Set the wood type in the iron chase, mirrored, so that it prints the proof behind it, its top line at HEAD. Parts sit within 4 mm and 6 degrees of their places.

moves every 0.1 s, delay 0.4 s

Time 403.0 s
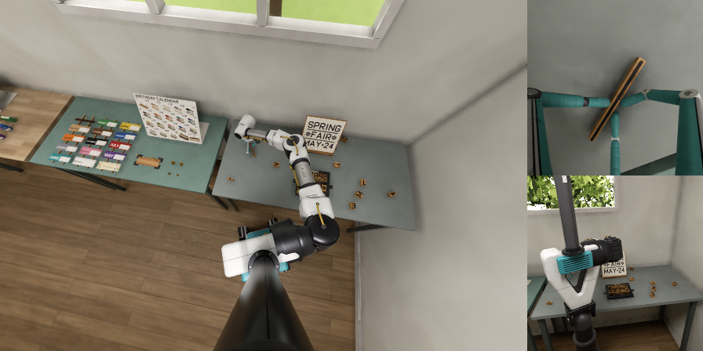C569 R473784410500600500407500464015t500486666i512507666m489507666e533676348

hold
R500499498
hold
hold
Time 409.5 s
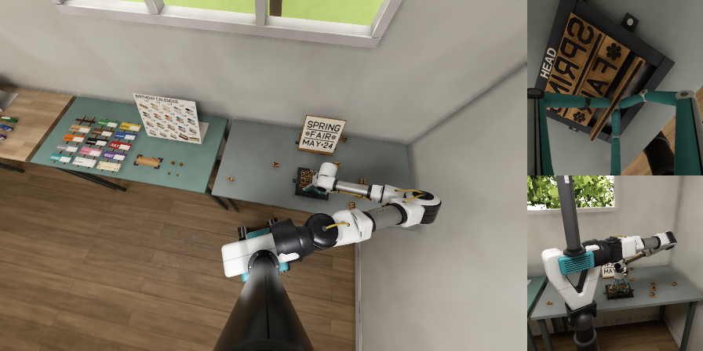C569 R575777330496600500482499402013t500486667i510507666m490507666e636658276

R503501498500500500500
R502501498500500499500
R500503499500500496500
R499505499499500494500
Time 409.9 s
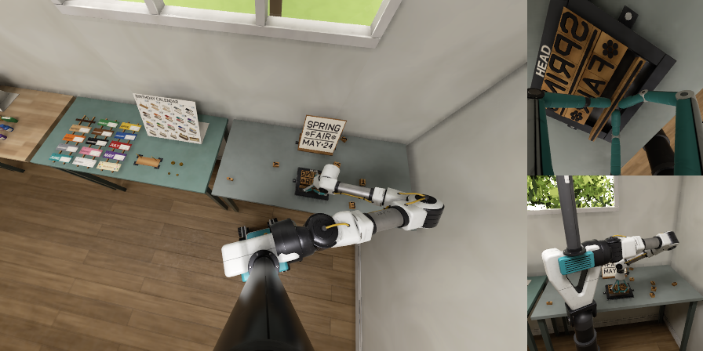C569 R575778330492600500482499402013t500486667i510507666m490507666e636658274

R498506500499500494500
R498505500499500496500
R498504499
R498502499500500499500
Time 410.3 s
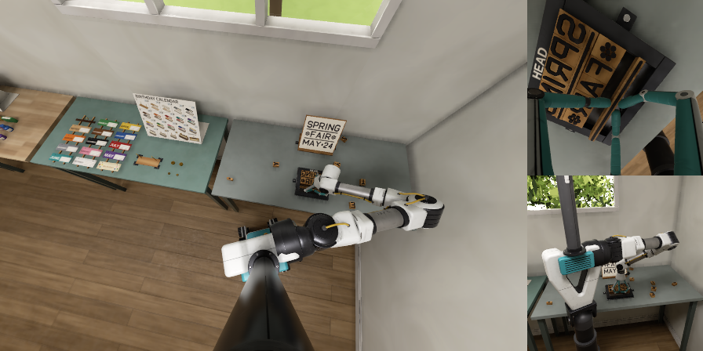C569 R576779329494600500482499402013t500486667i510507666m490507666e636658277

hold
hold
hold
Rt500502499i499499499m501499499
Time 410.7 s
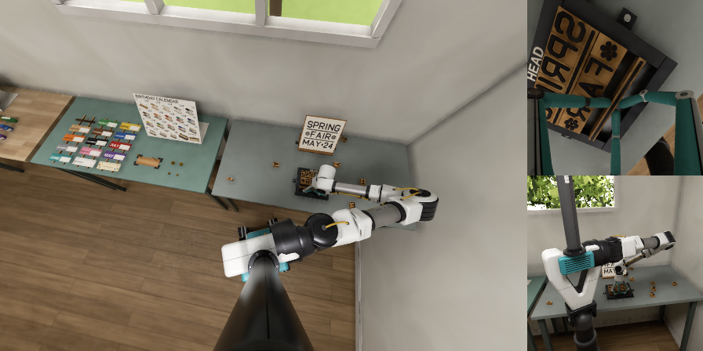C569 R576782329499600499482499402013t500486667i510507666m491507666e635659281

Rt500501500i499500500m500500501
Rt500499500i501500500m499500500
Rt500498500i502501500m498501500
Rt500498500
hold
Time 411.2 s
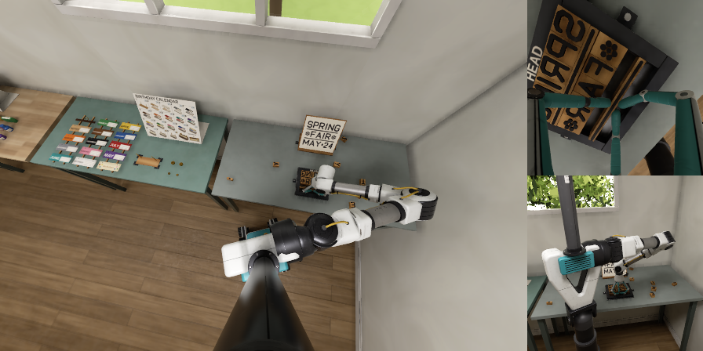C569 R576782330499600499482499402013t500486667i510507666m491507666e635659281

R499497499i501500500m498501500
R499495499i501500500
R500493499504500499500m498500500
R500493498510499497500i502500501m498500501
R500493497516499496500t500497500i504502501m496501501e505494483
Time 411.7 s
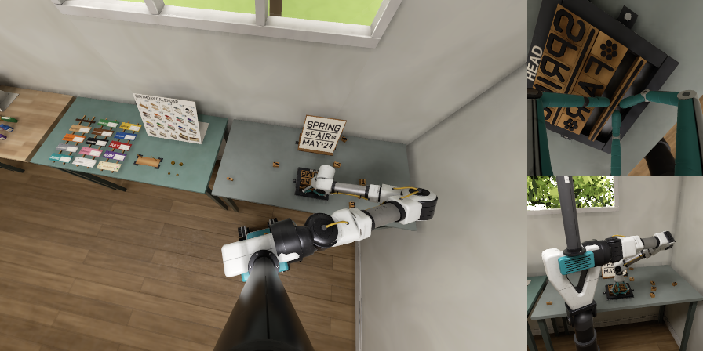C569 R576782329499600499482499402017t500483667i512508666m489509666e635659281

R499494498519499496500i504502501e505492484
R499496498520500496500t500495500i505503500m495502500e503492487
R499497499519500497500i504502500m496502500e503494491
R498498499515500498500t500496500i504502500m496502500
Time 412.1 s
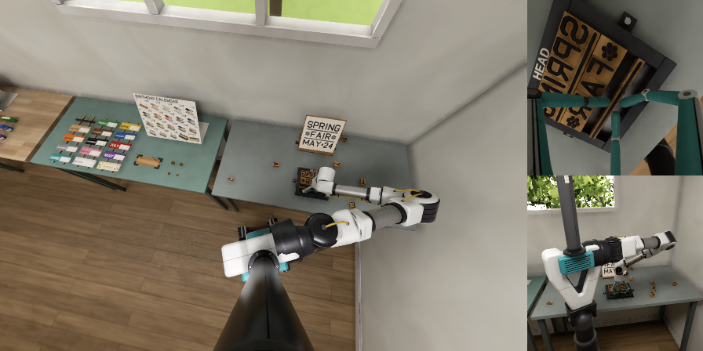C569 R576780330502600509483509402021t500482667i514509667m486509667e636658277

R498499501510500499500t500493500i507503500m493504500
R498500501506500500500t500495500i504502500m496502500
Rt500492508i507504508m493504508
Rt500493512i506504512m494504512
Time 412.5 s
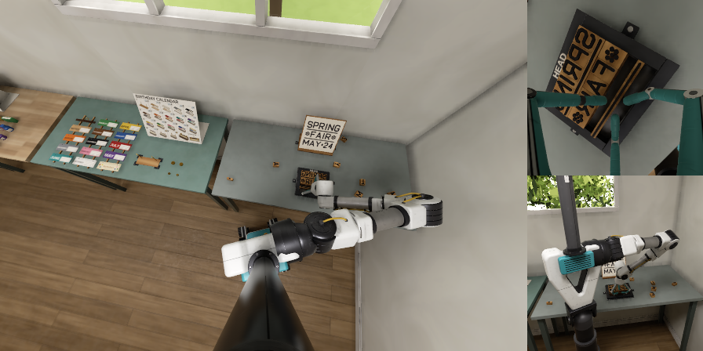C569 R577779332506595530484531406033t500477667i520512667m480511667e636656275

Ri505503510
hold
hold
R500499501501500499500
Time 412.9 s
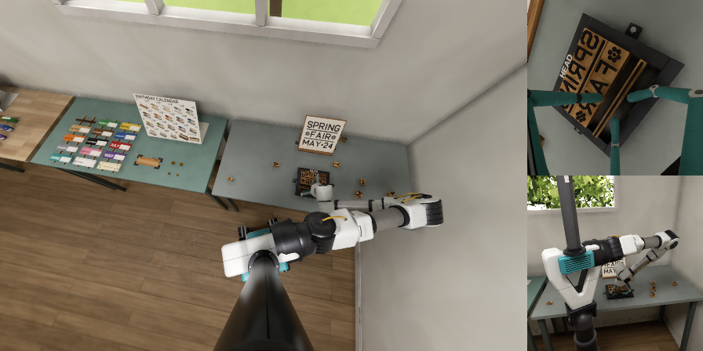C569 R576779332506593535484536408054t500467676i529517675m471517676e636657275

R500500502503500499500
R500500505504500499500
R501500508505500499500
R501500511504500499500
R501500510503500499500
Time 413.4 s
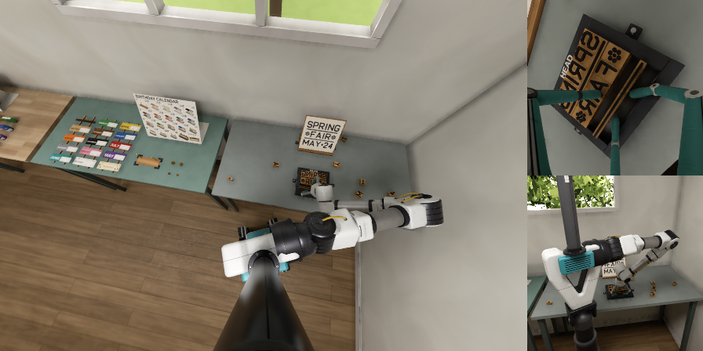C569 R577779333507593536484537409057t500465679i530518679m470518679e636657275

R500499509
hold
R500498503
hold
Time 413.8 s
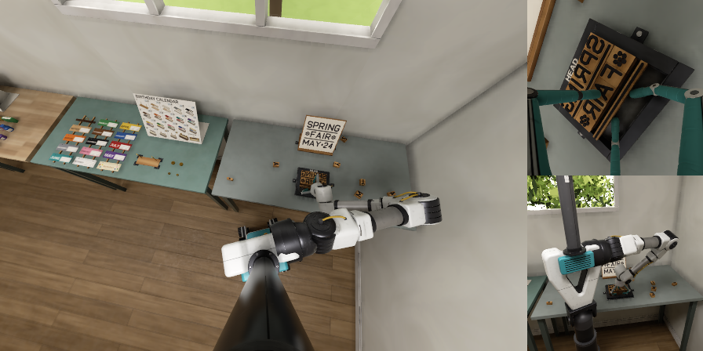C569 R577779337508591541484541410057t500465679i530518679m470518679e636658277

hold
Ri500499500m500499500
hold
Ri500498500m500498500
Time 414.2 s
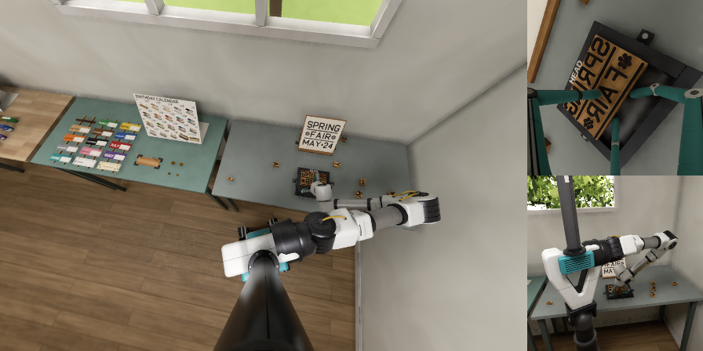C569 R578779338508591541484542411058t500465679i530518680m470518680e636658277

hold
hold
Ri500498500m500498500
hold
hold
Ri500497500m500497500
hold
hold
R499499500
Rm501497500
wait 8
Rm501498499
hold
hold
hold
hold
hold
Re499494501
Rm500498500e499493502
hold
Ri500498499e493476528
Re476451569
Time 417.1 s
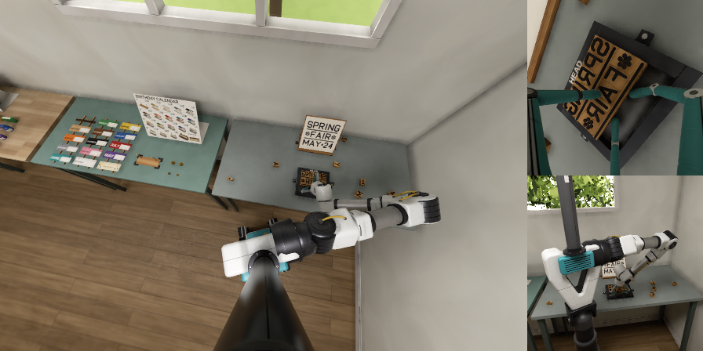C569 R578779338508591541484542411057t500465679i530517680m470517679e636658277

Re472447578
Re465448590
Ri501499500e457444602
Rm503495499e449446614
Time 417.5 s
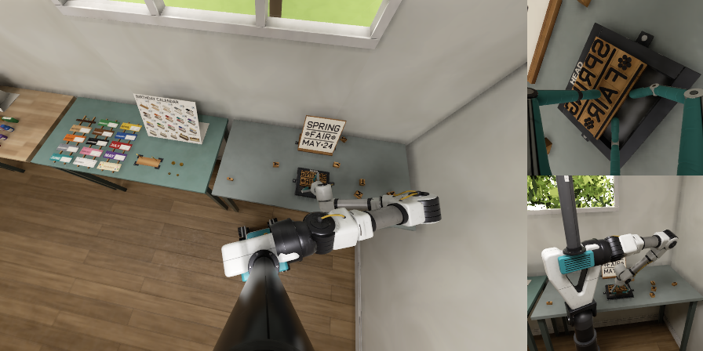C569 R579779338509591541484542411058t500465679i530517679m469518680e636656278

R462507506499492504500i500500501m503493499e442452623
R452510507498490506500i500500501m504491499e440462621
R443512505496489508500i500501501m506487499
R438510504492489510500i500501500m508485498
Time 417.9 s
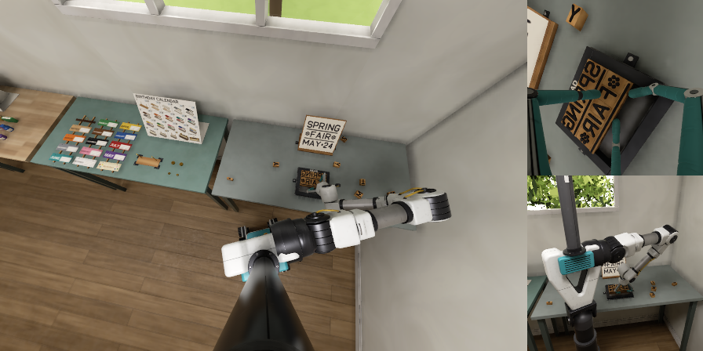C569 R590776337515589542479545413060t500465679i530516679m467522680e635646280

R438504502488490511500m509483498
R446496500488493510500m502480499e445462571
R465486498m498486499e461464538
R491472496m496503501
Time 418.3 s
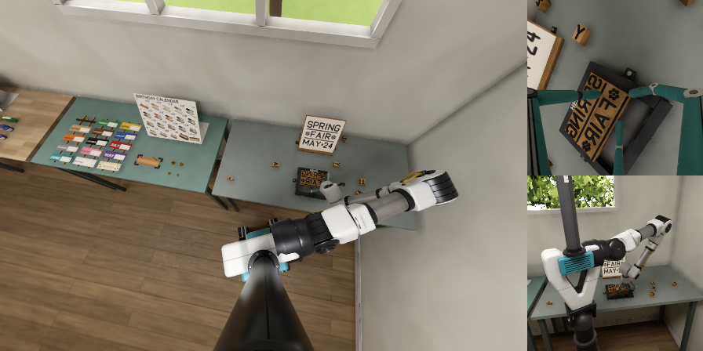C568 R592773339516589543482546413060t500465679i531517680m473527679e628633296

R499464495499500501500m496508501
R500466497m497508501
R499474500
R499485499
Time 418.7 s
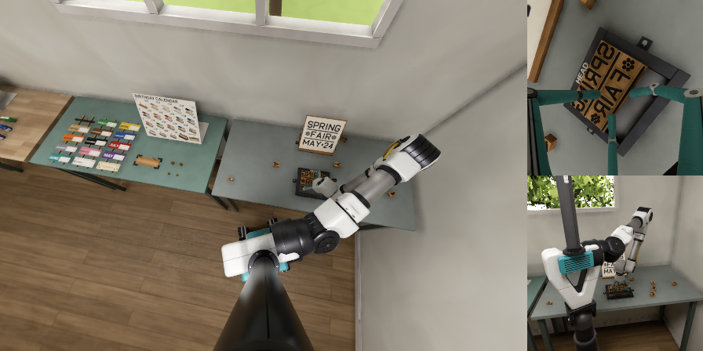C569 R578769337506594534484535408053t500465679i531517680m473509678e612620312

hold
R499497498
hold
hold
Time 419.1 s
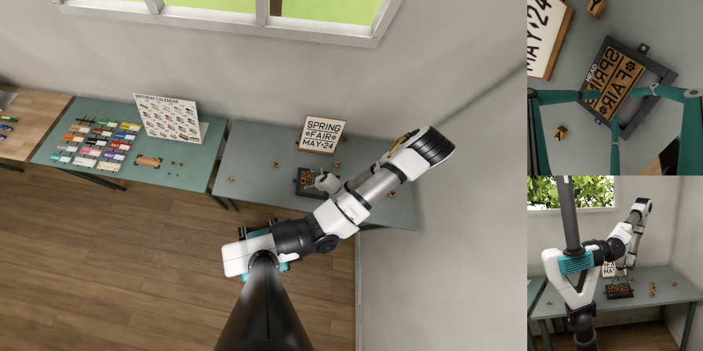C569 R578760337505594534484534407057t500465679i531517680m470517679e608608309

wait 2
R497498500501500501500
R495496500501500502500
R492494501501500504500e506499492
R489493501502501506500e507498490
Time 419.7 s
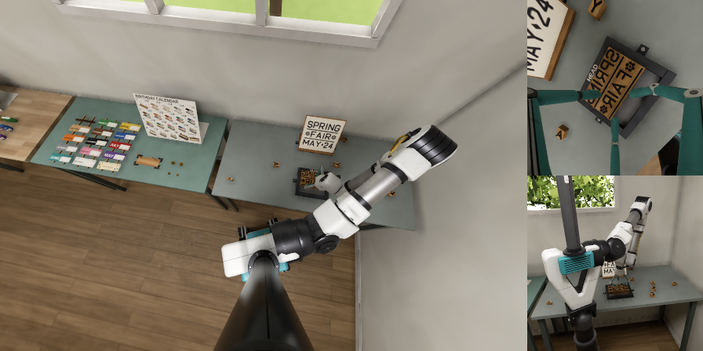C569 R578759337505594534484534407057t500465679i531517680m470517679e608608309

R486491502502501508500e510498485
R483489501502501509500e513498480
R481487501502500511500e514497477
R479486499502499512500e515498475
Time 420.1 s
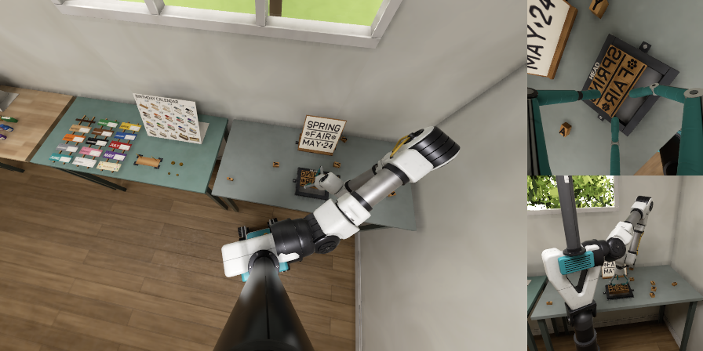C569 R575758338502594535482535408057t500465679i531517680m470517679e609607307

R478485498501499513500e516499472
R476483496501499513500e518501469
R475483493500498514500e519503467
R474483490499498514500e520505466
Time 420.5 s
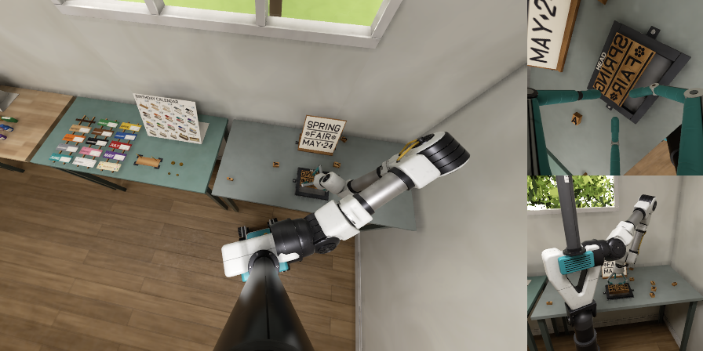C569 R568754338490592537478534409057t500465679i531517680m470517679e613606301

R475484487499497513500e521508465
R475485484498496513500e521512463
R476487481497495512500e521515463
R479490478496494510500e521518463
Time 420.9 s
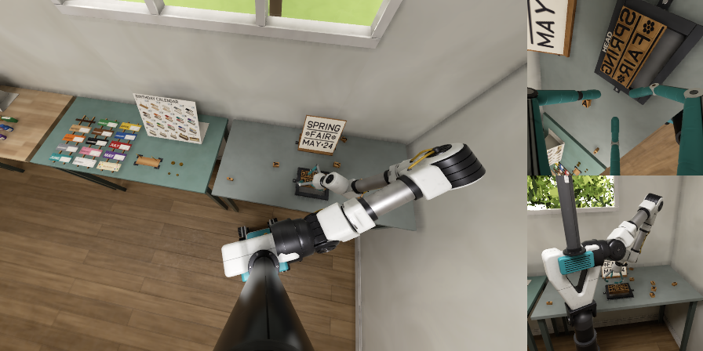C569 R559748336474589537474531408057t500465679i531517680m470517679e618605291

R481493476495494508500
R484496475495493506500e521525465
R487500475494493504500e521529466
R492504477494493502500e520532467
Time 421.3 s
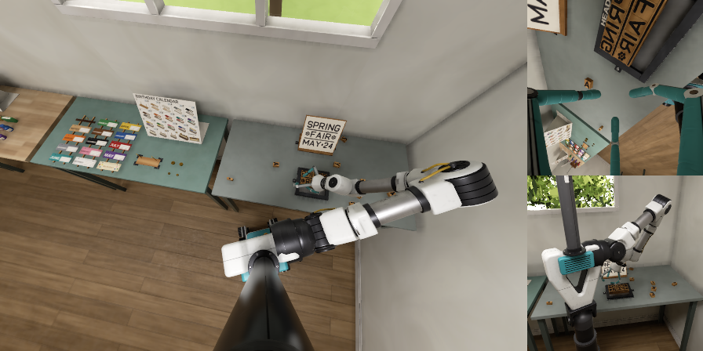C569 R550743330459585533475524406057t500465679i531517680m470517679e624608280

R496508478494494499500e517533472
R499511480495494497500e515533476
R503514484495495494500e513533482
R508517489496496492500e511532486
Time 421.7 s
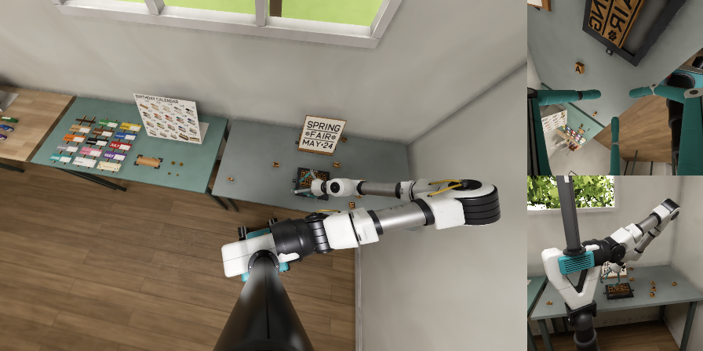C569 R545743321452584524481517403057t500465679i531517680m470517679e630616270

R512518494497497490500e509531489
R515518499499498489500e507529492
R518518504500499487500e507527495
R521517509501501487500e505524498
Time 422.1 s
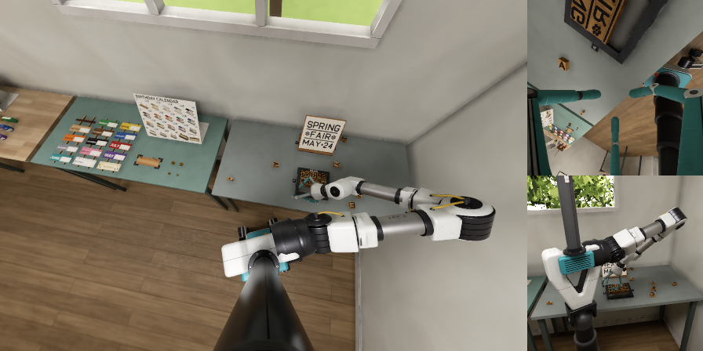C569 R547748314455588516488512401057t500465679i531517680m470517679e634627263

R523515514502502486500e504523500
R524513517503503486500e503521502
R523510520505504486500e502520503
R523507522505505487500e502517503
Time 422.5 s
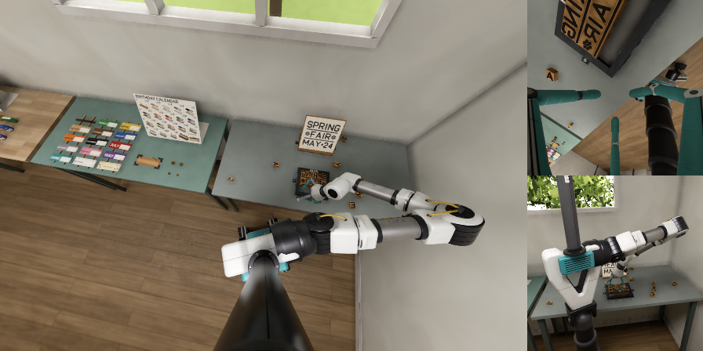C569 R555755315468593515491513401057t500465679i531517680m470517679e637637261

R522504523506505488500e501515503
R521502523506505489500e500513505
R518500522506505490500e500512505
R516498520506505491500e500509504
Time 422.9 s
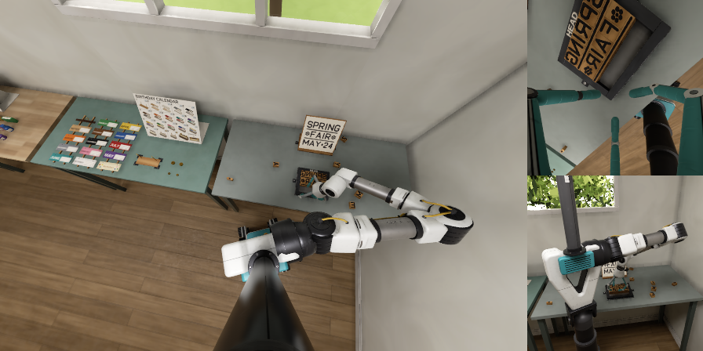C569 R564760323484596521489519402057t500465679i531517680m470517679e638645262

R514497518506504492500e500507503
R511497515505504493500e501506502
R508497511504503495500
R505498507503502497500
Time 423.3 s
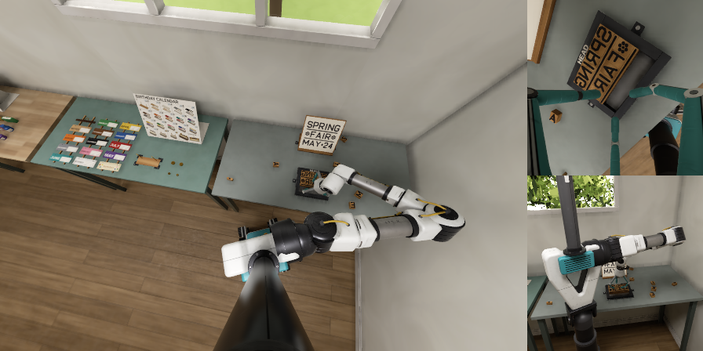C569 R573761331497596528486528405057t500465679i531517680m470517679e638649264

R503498504
hold
hold
hold
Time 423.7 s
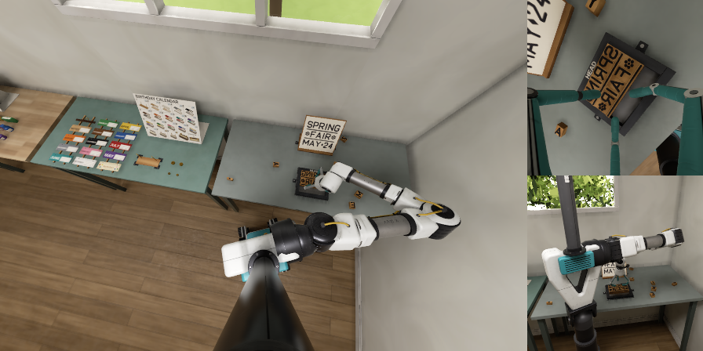C569 R577760337504594533484534407057t500465679i531517680m470517679e638651266

R506500498499502499500
R514501497498503500500
R527503495496506500500
R539505494495508501500
R551507493494510502500
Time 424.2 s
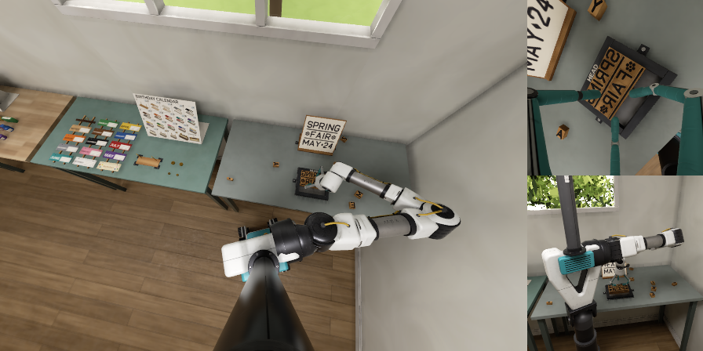C569 R578760337505594534484534407057t500465679i531517680m470517679e638651265

R560508492493511502500e499490472
R565509491492512502500e499492475
R566509491492513503500e499493480
R567509491492513503500e499496486
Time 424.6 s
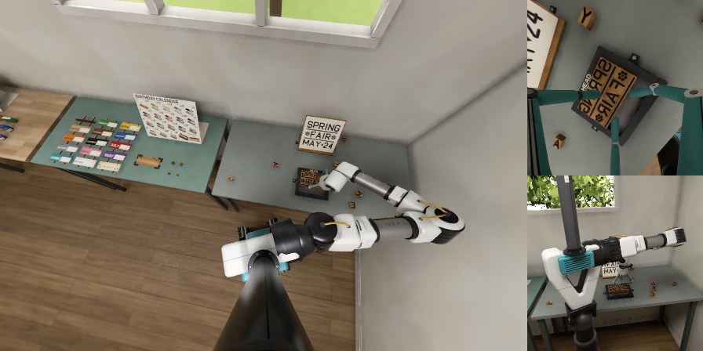C569 R588762335507596528477529407057t500465679i531517680m470517679e638648258

R567509492492513503500
R567509491492513504500
R566509491492513504500
R562508492493512504500e501506507
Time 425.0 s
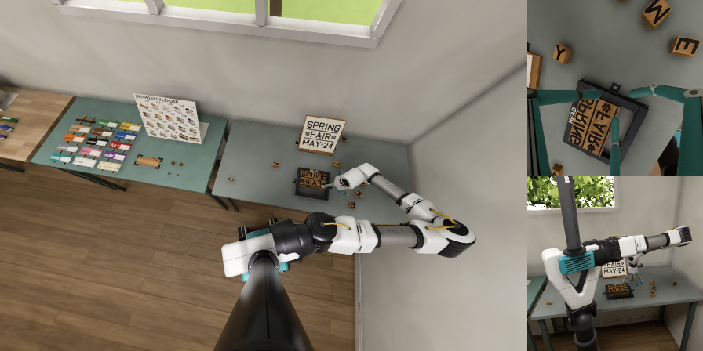C569 R612765332507598518462519409057t500465679i531517680m470517679e638645250

R554507493494511503500e501509508
R543505494496508502500e501509508
R532504495497506501500e501508510
R521502497498504501500
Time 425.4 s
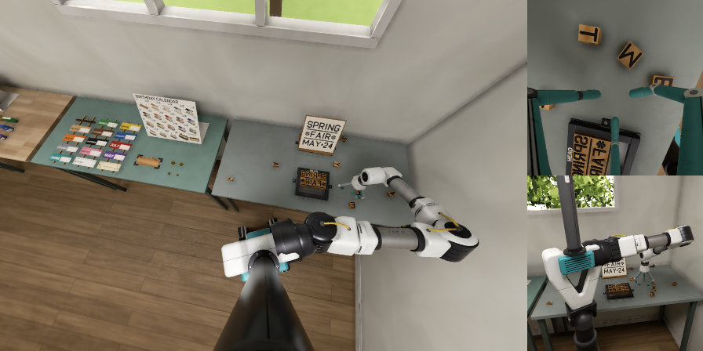C569 R635769329504600506447507415057t500465679i531517680m470517679e638645251

R512501498
hold
hold
hold
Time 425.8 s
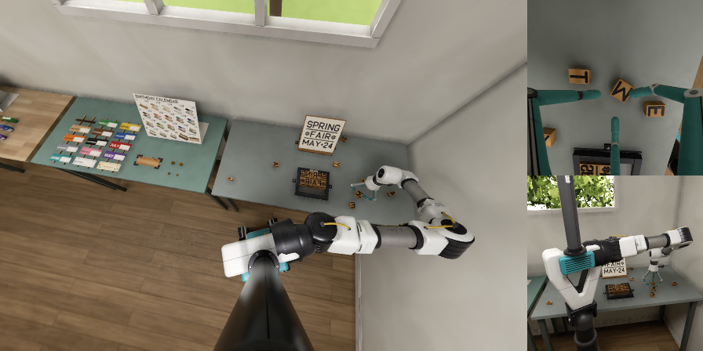C569 R650772326501600501439501421057t500465679i531517680m470517679e638648253

hold
R499498499500501500500
hold
hold
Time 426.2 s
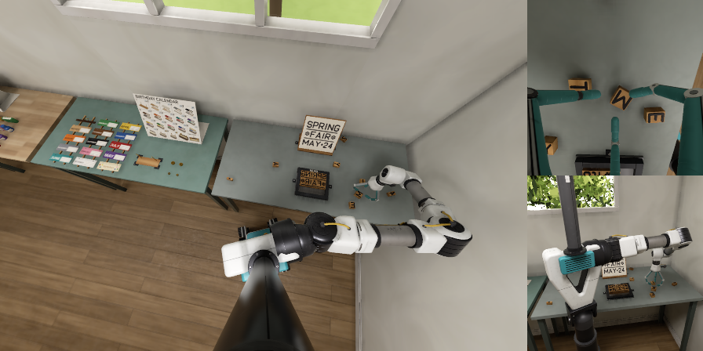C569 R653772326500600500438500421057t500465679i531517680m470517679e638648253

R498499500
hold
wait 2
R500507499
R500516500500499500500
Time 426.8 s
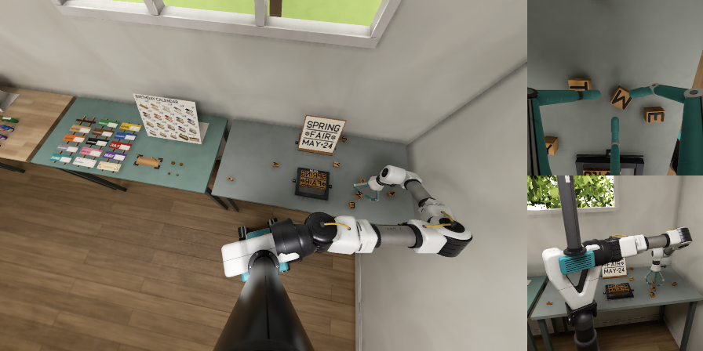C569 R653772326500600500437500422057t500465679i531517680m470517679e638648253

R500521500
R499520500
R499515499
R498509499500500500500t500503493i497499493m502499493
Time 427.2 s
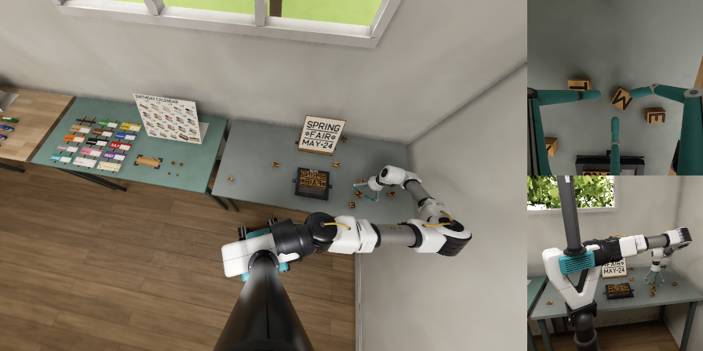C569 R653775326500600500438500422057t500465679i531517680m470517679e638649255

R498504499t500508488i492496488m507496488
R498502499t500501499i498500499m501499499
Rt500502500i497498500m503498500
Rt500503500i496498500m504498500
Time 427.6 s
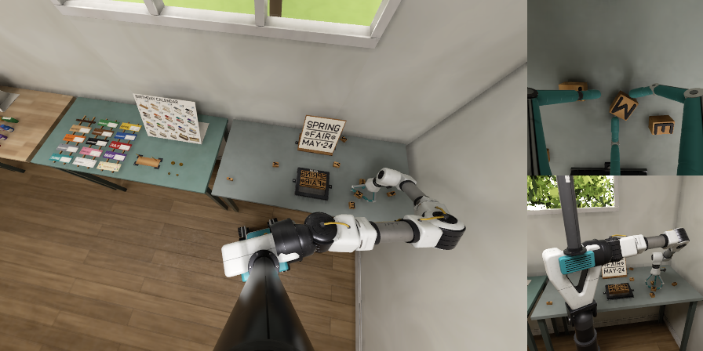C569 R653781326500600500438500421054t500466677i529516678m471517677e638650258

Ri495497497m506497497
hold
hold
Ri495499498
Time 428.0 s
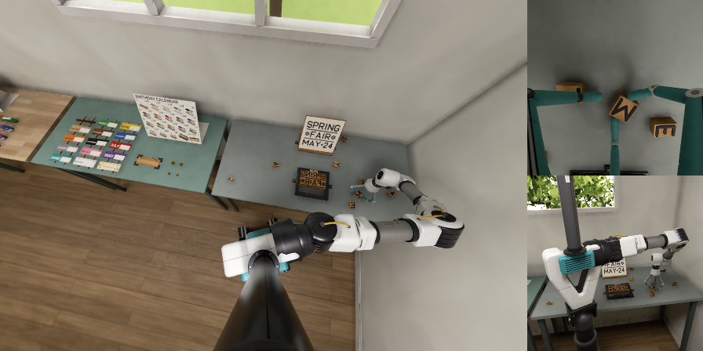C569 R653782326500600500438500421045t500472672i526514673m474514673e638651259

hold
hold
R498497500
hold
hold
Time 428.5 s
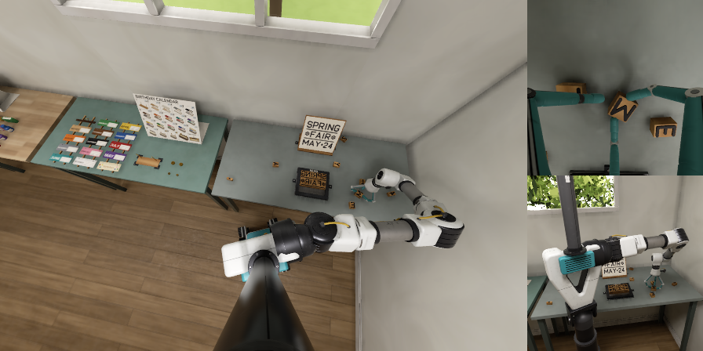C569 R653782326500600500438500421043t500473671i525513672m475513672e638651259

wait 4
R498496499
R499492499
R499484499
R497476499500501500500e500498490
R490471499500504500500e500497488
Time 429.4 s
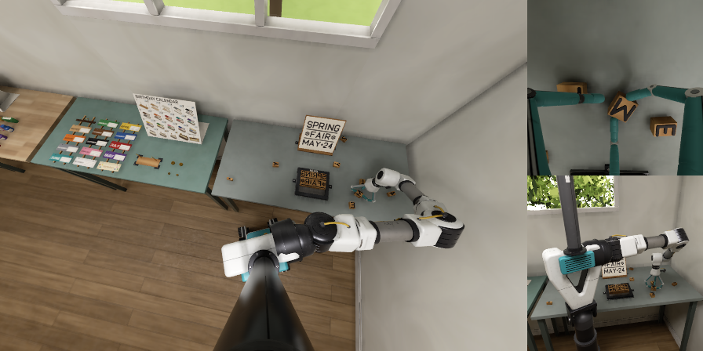C569 R653782326500600500438500421043t500473671i525513672m475513672e638650259

R481472499500509500500e500496488
R467479498500517500500
R453487499499524501500
R439493498499531501500
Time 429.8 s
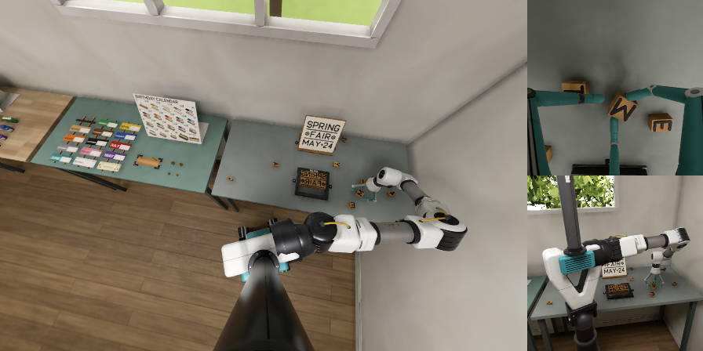C569 R653776326500600500438500422043t500473671i525513672m475513672e638649254

R429496499499536501500e500499506
R423498498500539501500e500501509
R422499498500540501500e500504516
R428502498500538501500e500508521
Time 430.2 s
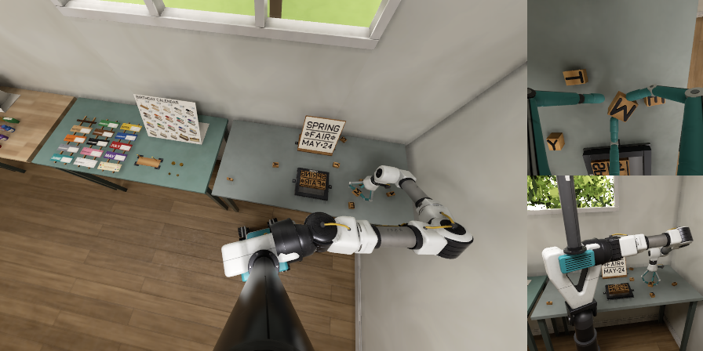C569 R640771326500600500422500438043t500473671i525513672m475513672e637647252

R436506498499534501500
R449509498500527501500
R460509498500521501500
R474507498500514501500
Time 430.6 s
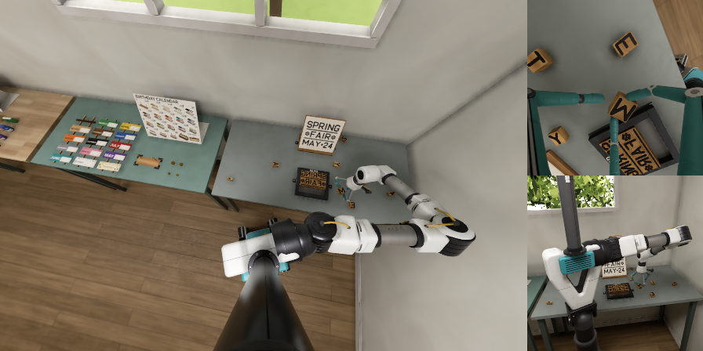C569 R614769325499600500402499480043t500473671i525513672m475513672e638646256

R484504499500508501500
R492501499500504501500
hold
hold
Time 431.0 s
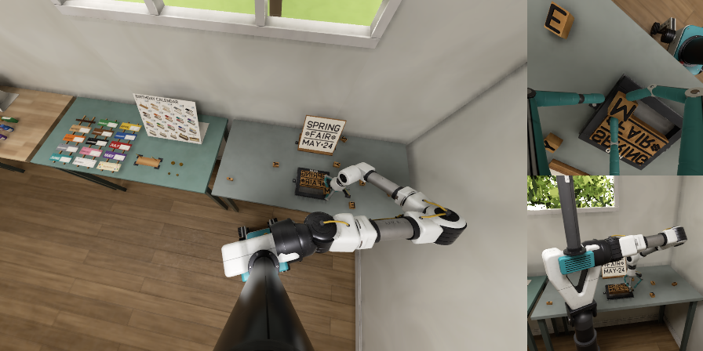C569 R597773325499600501401499512043t500473671i525513672m475513672e638649264

R499499499
hold
hold
hold
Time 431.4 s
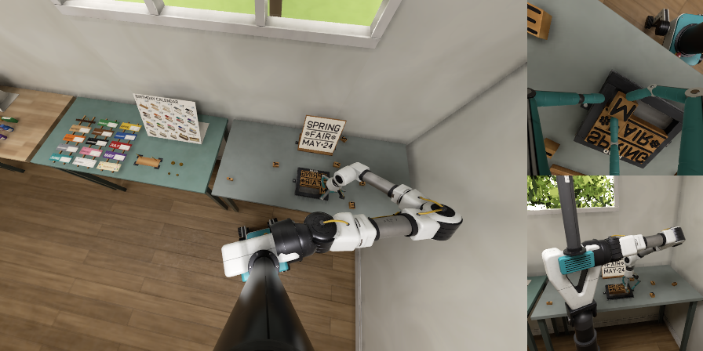C569 R594773325498600501402498517043t500473671i525513672m475513672e638650265

hold
hold
R499499499
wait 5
R500501498
R501503498
R501505498500501500500
R500505499
R500504501
R500502502
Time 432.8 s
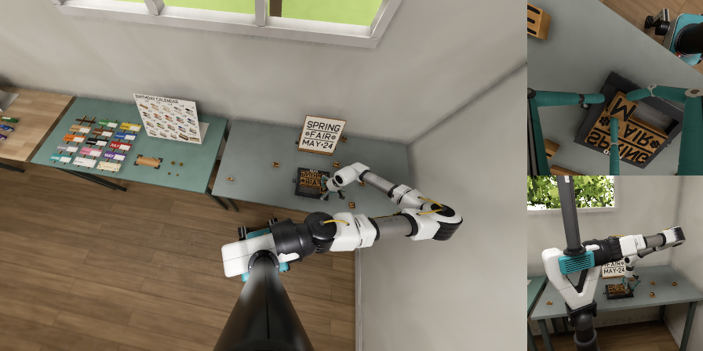C569 R595774325498600501402498517043t500473671i525513672m475513672e638650265

hold
R500500500
R499502499
R499504499
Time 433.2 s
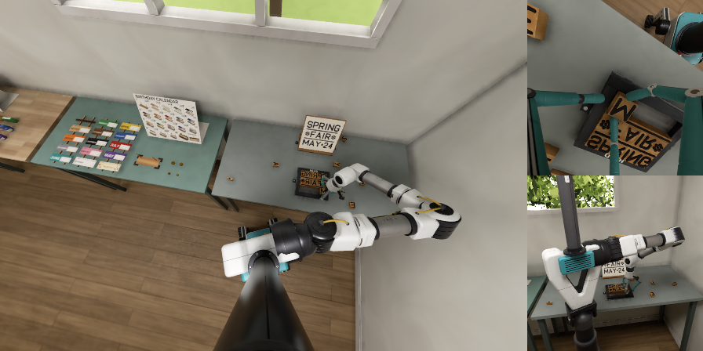C569 R595776325498600501402498518043t500473671i525513672m475513672e638650266

R500505499
R501505499
hold
hold
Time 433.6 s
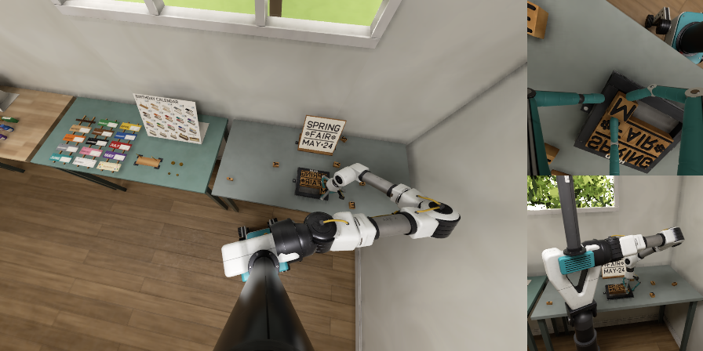C569 R595777325498600501402498518043t500473671i525513672m475513672e637650267

hold
hold
hold
hold
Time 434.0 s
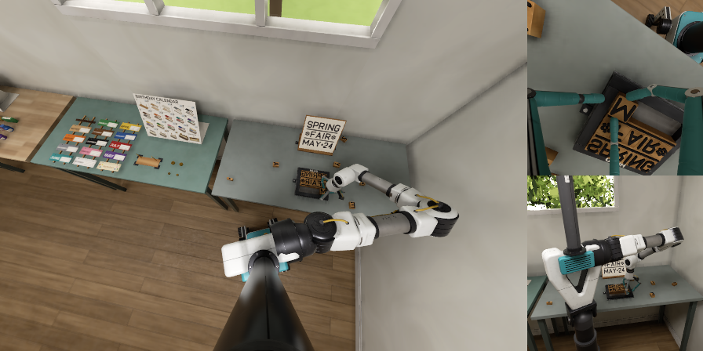C569 R596779325498600501402498518043t500473671i526513672m475513672e637651267

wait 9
R499498499t500498501i498501500m502500500
R499496499t500496502i501502501m499502501
R499493499t500494503i503503502m497503502
R499486499i502503501m497503502
R497480500500499500500t500496506i503503506m496503506
R492477503500496500500
R485479508499491499500m499501504
